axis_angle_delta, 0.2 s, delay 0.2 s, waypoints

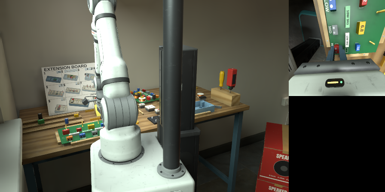R 93 -317 39, 0 1 -100, 22 -98 -1, 14. Base. Camera 142 766 544, -21 -93 -31, -97 23 -2

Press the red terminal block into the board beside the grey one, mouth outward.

position: 0.0 0.0 -1.1; rotation: 0.02 0.41 -0.91 0.4; gripper: 0.0
base: 0.1 0.0 0.0
